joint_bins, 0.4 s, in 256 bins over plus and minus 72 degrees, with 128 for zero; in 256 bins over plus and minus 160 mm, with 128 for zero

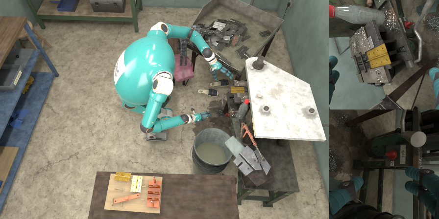R joints 1 22 -11 111 11 -16 11, 406 -217 509, 82 26 -50, 52 0 85, 60, tips 0 -39 145, 12 38 147, -12 38 147. L joints 80 44 -52 118 36 -72 43, 543 -20 737, 53 -43 -73, -56 47 -68, 126, tips 0 75 145, 12 -74 147, -12 -74 147. Torso joints 315. Base. Camera 10 -1122 2167, 4 52 -85, 99 -11 -2

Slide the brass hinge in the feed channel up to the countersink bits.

128 122 129 118 118 144 120 123 128 128 128 128 128 128 128 128 128 140 118 124 116 144 109 131 255 128 128 128 128 128 128 128 128 128 128 128 128 128
